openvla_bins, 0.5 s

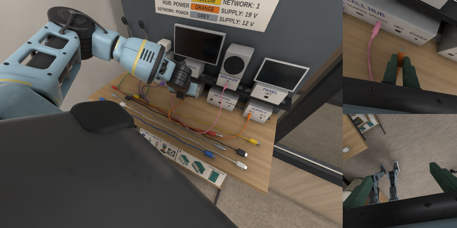R 416 166 126, 0 64 77, 71 54 -45, 110. L 66 -94 658, 20 13 97, 94 25 -22, 12. Base. Head 44 50. Camera 510, 0 -64 -77

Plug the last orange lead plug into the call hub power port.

128 128 128 128 128 128 255 149 136 149 129 148 154 1 128 128 128 128 128
